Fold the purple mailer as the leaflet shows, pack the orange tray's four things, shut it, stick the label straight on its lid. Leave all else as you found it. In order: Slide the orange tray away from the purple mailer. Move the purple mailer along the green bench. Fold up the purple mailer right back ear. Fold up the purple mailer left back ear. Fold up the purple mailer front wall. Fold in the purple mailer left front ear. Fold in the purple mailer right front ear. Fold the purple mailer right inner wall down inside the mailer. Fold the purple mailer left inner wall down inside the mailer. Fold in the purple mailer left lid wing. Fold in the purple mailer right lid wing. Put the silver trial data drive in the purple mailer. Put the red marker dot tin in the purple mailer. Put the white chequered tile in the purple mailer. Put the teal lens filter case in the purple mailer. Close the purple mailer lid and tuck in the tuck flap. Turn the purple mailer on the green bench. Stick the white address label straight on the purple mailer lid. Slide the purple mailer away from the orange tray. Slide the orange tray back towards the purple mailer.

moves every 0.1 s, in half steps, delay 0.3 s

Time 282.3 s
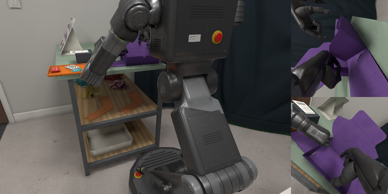C526 R499548542496600505444494583055t515499624i515594625m506544574r490540566l478539560e590515545 L462569556497566575412534467000t510462607i519450608m507453562r490457556l478458551e444563441

Ri500501500
R499502503t500498500i502503500m499500508
Rt500494500i505507500m499506527
Rt500491499i506510499m499533545
Rt500491499i506506500m501557541
Ri502502500m503555523
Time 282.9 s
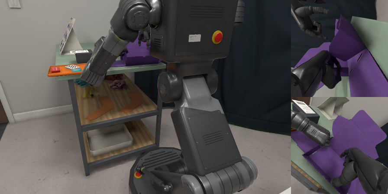C526 R499548542497600505444494583057t515498624i516596625m506543579r490540566l478539560e589515545 L462569556496566575412534467000t510462607i519450608m507453562r490457556l478458551e444563441

Ri502501500m500533505
Rm500513500
hold
hold
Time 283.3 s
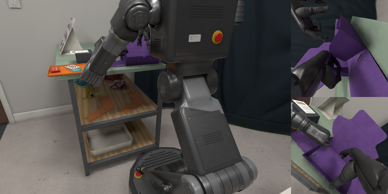C526 R499549542497600504444495583096t515488623i522603625m507602626r490540566l478539560e589515545 L462569556496566575412534467000t510462607i519450608m507453562r490457556l478458551e444563441

hold
R497526478500498500500t500509502i500495501m500495500
R496552457t500514502i500490501m500490500e488524493
R495570467500496500500t500515501i500487501m500489500
R496572493t500511500i500489500m500489500
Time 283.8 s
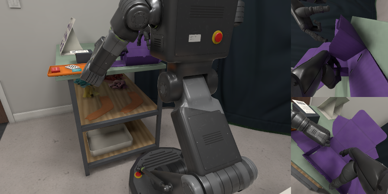C526 R499549542497600504444495583096t515488623i523605624m506606626r490540566l478539560e589515545 L462569556496566575412534467000t510462607i519450608m507453562r490457556l478458551e444563441

R492550520t500508500i500490500m500489500
R486520540t500504500i500490500m500489500
R483502547t500505500i501497500m500494500
R484498544t500502500i501497500m500495500 L502526506496500498500
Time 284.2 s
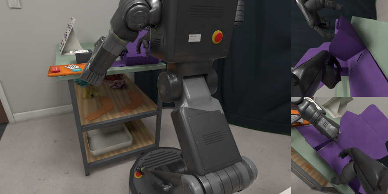C526 R498562536497600505442494581074t515504625i523592626m506595626r490540566l478539560e588522543 L462569556497565575412534467000t510462607i519450608m507453562r490457556l478458551e444563441

R490498528i500500499m500499500 L502526503503500501500
R496500512t501512499i499494499m500494498r500501498l500500498 L504526499509500503500
Rt502526497i499488499m500488497r500500497l501500497 L503526498512500504500
R501500502t503533493i499485498m500485496r500500497 L503524498515498505500
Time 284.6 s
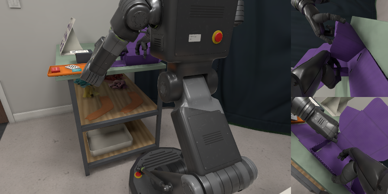C526 R495564544497600505442495581061t515508625i524584626m506585626r490540566l478539560e588522543 L462569557496565576412534467000t510462607i519450608m507453561r490457556l478458551e444563440

Rt500498500i501503500m500503501r500500502l500500501 L505524497516498506500
Rt500485501i501509501r500500502l500500502 L503522498516500506500
Rt499478502r500500502 L503520498
R501498497t500491501r500500501
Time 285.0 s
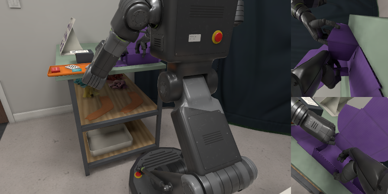C526 R495564546497600505442494581033t515525623i523572624m506573623r490540563l479539557e588522543 L462570556493556582411534469000t510462607i519449608m507454562r490457556l478458551e447566437

R506490487t500499500e499490503
R509482477t500503500 L503520498505500504500
R506486484
hold
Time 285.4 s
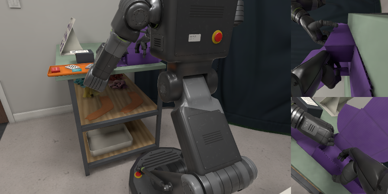C526 R495564546497600505442494581057t515509625i524581625m506581625r490540566l479539559e588522543 L462570556492552585411534470000t510462607i519449608m507454563r490457556l478458551e448567435

hold
hold
hold
hold
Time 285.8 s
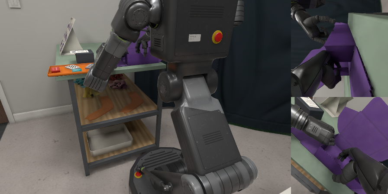C526 R496562543497600505442494581054t515512625i524581625m506581625r490540566l479539559e588521543 L462570556491552585411535470000t510462607i519449608m507454563r490457556l478458551e449567435

R501500502
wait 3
R519452504 L503522498502500503500
R538408511501498502500 L504522499499498503500
R540396536511494510500 L506522498497496502500
R530412564521492517500e565458508 L507522500496496501500
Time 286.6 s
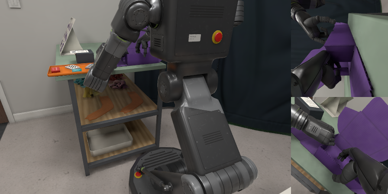C526 R497558543497600504442494581054t515512625i524581625m506581625r490540566l479539559e589519544 L462570556491552585411535469000t510462607i519449608m507454563r490457556l478458551e449567435

R520432589528490525500 L507522500496496501500
R512448602533486529500 L507522500496496501500
R509456609536486529500 L506520501496496501500e501500497
R503458610533486529500 L506520501
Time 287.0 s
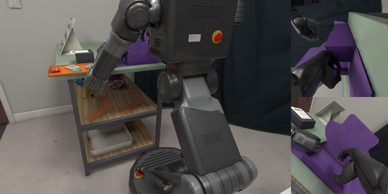C526 R503540553487598515440480577054t515512625i524581625m506581625r490540566l479539559e598512545 L462571556489554583413535466000t510462607i519449608m507454562r490457556l478458551e449567435

R489478603521492517500
R471500594e479500504
R461514583e459498507
R465520574e461502506
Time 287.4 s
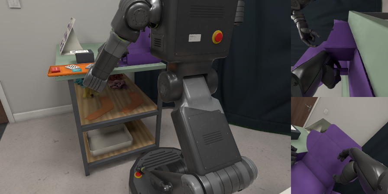C526 R503531576467588535439452563054t515512625i524581625m506581625r490540566l479539559e612513543 L463571556487556582413534463000t509462607i519450608m507454562r490457556l478458551e448567434

R479518545
R499508513
R532494465m500502501
R564486427500498500500
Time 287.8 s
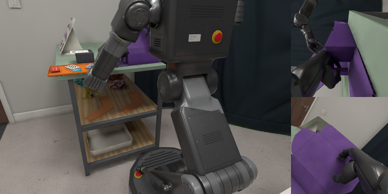C526 R496534592466587536439450562054t515512625i524581625m507580625r490540566l479539559e606513545 L463571556487555582413534463000t509462607i519449608m507454562r490457556l478458551e448567434

R587482414499490498500e602488476
R598482419498480497500e617474466
R607488434497474495500m500499500e627466453
R614496451495470496500e633462437
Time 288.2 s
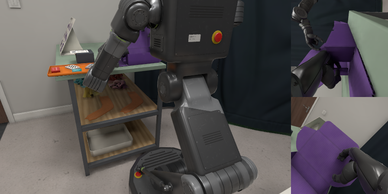C526 R505532583465587536439450561055t515512625i524581625m507582626r490540566l479539559e612514543 L463571556487555582413534463000t509462607i519449608m507454562r490457556l478458551e448567434

R616498472495470496500
R612504489497470495500
R597510513497474495500
R579516537495478496500
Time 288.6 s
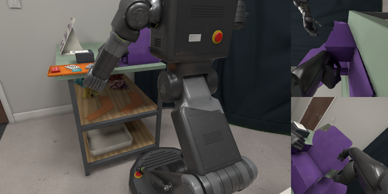C526 R528530570461588528427453549054t515512625i524581625m507581626r490540566l479539559e638507534 L463571556487556582413534463000t509462607i519449608m507454562r490457556l478458551e448567434

R568524549496478498500
R565546548498474497500e510532486
R568574546498472497500e502550492
R564594542498472497500
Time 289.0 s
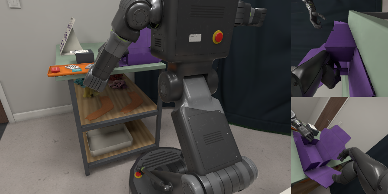C526 R548533574460590519418456536054t515512625i524581625m507581626r490540566l479539559e655502521 L463571556487556582413534463000t509462607i519450608m507454562r490457556l478458551e448567434

R557600539499474496500
R533610529499482496500
R507616522
R493582512
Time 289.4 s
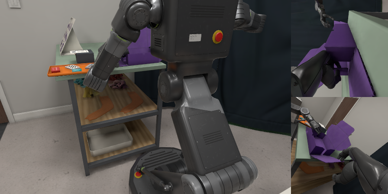C526 R562549583459591509412458521054t515512625i524581625m507581626r490540566l479539559e655510519 L463571556487556582413534463000t509462607i519449608m507454562r490457556l478458551e448567434

hold
R498502501
hold
hold
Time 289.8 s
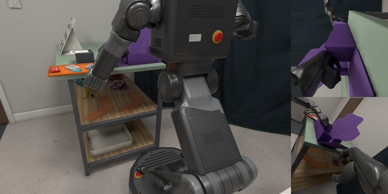C526 R565569586460591507410459516054t515512625i524581625m507581626r490540566l479539559e650520521 L463571556487556582413534463000t509462607i519449608m507454562r490457556l478458551e448567434

hold
R497498502
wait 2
R496500501 L500522500496500498500
L502522499492500496500
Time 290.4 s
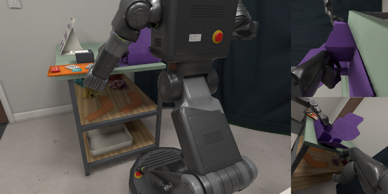C526 R565569586460591507410459516054t515512625i524581625m507581626r490540566l479539559e650520521 L463571556487556582413534463000t509462607i519449608m507454562r490457556l478458551e448567434

L502522499489500495500
L501522502488498496500
L501522502488498496500
L501524502489498495500
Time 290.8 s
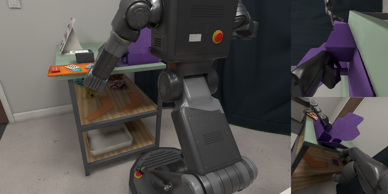C526 R564569586460591507410459516054t515512625i524581625m507581626r490540566l479539559e650520522 L463571556487557581414534462000t509462607i519450608m507454561r490457556l478458551e448567434

hold
hold
Lt512480486m500501502
hold
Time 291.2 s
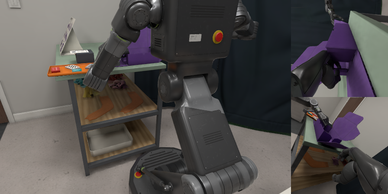C526 R564569586460591507410459516054t515512625i524581625m507581626r490540566l479539559e650520521 L463572555487561578415534459000t508462607i519450608m507454561r490457556l478458551e448567435

R492498503
R469486504500496500500e489494512
R443470501500492500500e476492525
R436454494499490503500
R440446485499486503500
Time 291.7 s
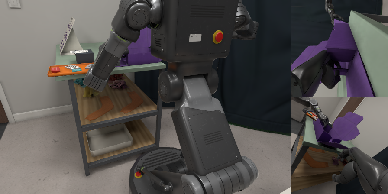C526 R564568586460591507410459515054t515512625i524581625m507581626r490540566l479539559e650520522 L463572555486561578416534458000t508462607i519450608m507454561r490457556l478458551e448567435

R439446480501482504500
R434452479499478506500
R428464478500476507500
R426476475500476507500e452504529
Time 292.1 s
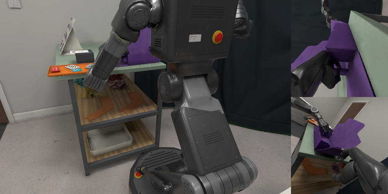C526 R551558584458591503410458507054t515512625i524581625m507581626r490540566l479539559e645519527 L463572555486562578416534458000t508462607i519450608m507454561r490457556l478458551e448567435

R425488473499476506500
R427496476499480506500
R442504481499488503500
R459506484
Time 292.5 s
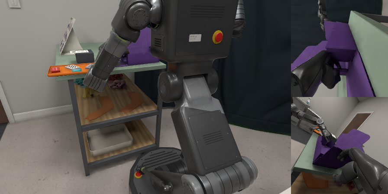C526 R536551578453588496412453492054t515512625i524581625m507581626r490540566l479539559e636519532 L463572555487562578416534458000t508462607i519450608m507454561r490457556l478458551e448567435

R467508486
R467512486
R467518486499500496500i500504500
R467520486502500492500i500505501e482492512
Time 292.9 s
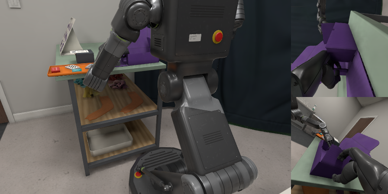C526 R525551574452588492414452485053t515512625i523579625m507581626r490540566l479539559e628521536 L463572555487562578416534458000t508462607i519450608m507454561r490457556l478458551e448567435

R472522490502500489500i501506501
R477526494502498489500i501506501
R477526498503492486500i501504500
R478524503503486483500t500502500i500499500m500498500
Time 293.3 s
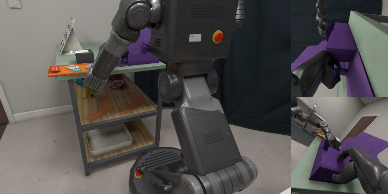C526 R519555571456589493412455485053t515512625i523580626m507581626r490540566l479539559e625522537 L463572555486562578416534458000t508462607i519450608m507454561r490457556l478458551e448567435

R482520505505490478500t500506499i500497499m500497499r500500499
R488518503506496472500t501515498i499492499m500494499r500500497l500500498
R494514502508500468500t502525495i499488498m499489497
R498514501507500471500t503535491i499484498m499484496r500500497l501500497
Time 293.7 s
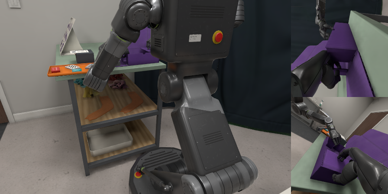C526 R515560570466594492409465478053t515513625i524583626m507579625r490540566l479539559e618521540 L463572555486562578416534458000t508462607i519450608m507454561r490457556l478458551e448567435

R498510501505500478500r500500497
R497508502503500486500t503532489i499488497m500484496r500500497l501501498
R496506501502502489500t502528490i499490497m500483495r500500497l501501498
R496506501502502489500i499491498m499484496r500500497l500500498
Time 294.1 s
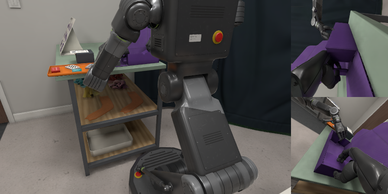C526 R517563570488599497404487476026t516528623i523567624m506571623r490540562l479539556e611514543 L463572555486562578416534458000t508462607i519450608m507453561r490457556l478458551e448567435

R494502499502500489500t501526491i500493499m499487497l500500498
R494502499502500492500i500494499m499488497r500501497l500500498
R494502499501500494500t501525490i500493498m500487495l500501498e492486503
R497502499501500494500m499487495
